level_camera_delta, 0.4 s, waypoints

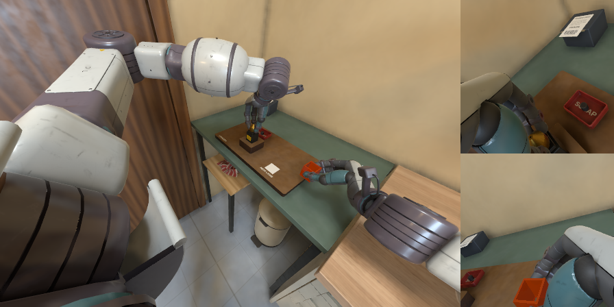R 276 375 339, -48 57 66, 81 0 59, 34, tips 22 29 153, 30 83 154, 6 83 155. L 102 352 575, -1 100 -1, 34 0 -94, 18, tips 23 -38 153, 34 -76 154, 10 -77 154. Base. Camera 469, 0 66 75, 100 0 0

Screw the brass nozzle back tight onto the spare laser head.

R500500500500500500485t503530492i499482494m500488495 L500499499499589498485t504461483i496521492m498520491 B500500500
